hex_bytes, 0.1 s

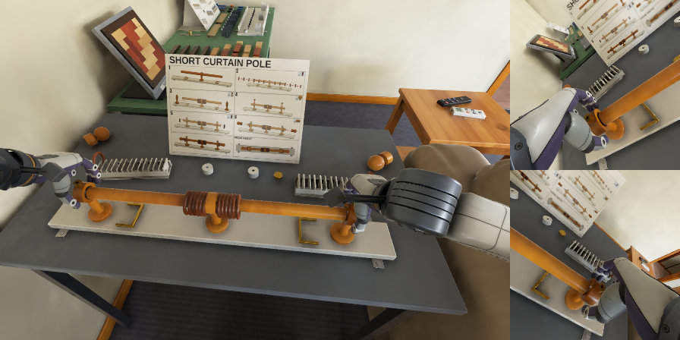R 209 450 301, 2 100 3, 9 -3 100, 57, tips 15 11 124, 24 82 125, 7 83 126, -10 41 62, -22 39 57. L -395 450 363, -2 100 2, -9 2 -100, 56, tips 15 -11 124, 24 -82 125, 7 -82 125, -10 -41 63, -22 -40 57. Base. Camera 559, 0 72 69, 100 0 0

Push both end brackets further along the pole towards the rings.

8008008008008008006928008008008008008008008008008008008008008008008008008008008008006958008008008008008008008008008007FC811800800800800800800
